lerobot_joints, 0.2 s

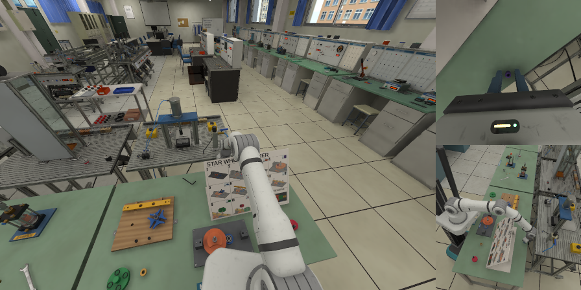R joints -17 70 65 4 51 32, 689 207 16, -9 3 -100, 30 96 0, 27. Torso joints 595. Base. Camera 8 161 835, 75 10 -65, 13 -99 0
{"j1.pos": -17.1, "j2.pos": 69.5, "j3.pos": 64.6, "j4.pos": 4.1, "j5.pos": 50.6, "j6.pos": 31.5, "grip.pos": 25, "t1.pos": 594.9, "forward.pos": 0.0, "left.pos": 0.0, "turn_left.pos": 0.0}

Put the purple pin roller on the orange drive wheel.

{"j1.pos": -17.1, "j2.pos": 69.4, "j3.pos": 64.9, "j4.pos": 4.1, "j5.pos": 50.5, "j6.pos": 31.6, "grip.pos": 0, "t1.pos": 594.9, "forward.pos": 0.0, "left.pos": 0.0, "turn_left.pos": 0.0}
